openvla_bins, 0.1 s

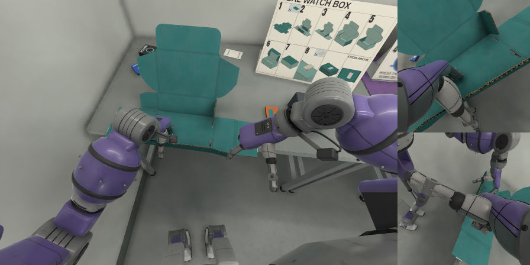R 150 60 461, 17 51 85, -98 -1 20, 41, tips 123 19 41, 29 110 121, 5 40 64, -10 37 59. L -115 31 572, -3 64 77, -13 76 -64, 96, tips 15 12 123, 21 -106 124, 4 -105 126, -13 -107 121. Base. Head -6 60. Camera 1389, 0 -50 -87

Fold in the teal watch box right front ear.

128 128 128 128 128 128 109 128 128 128 128 128 128 128 128 128 128 128 128 128 128 128 128 128 128 255 128 128 128 128 128 128 128 127 127 128 128 128 128 128 128 128 128
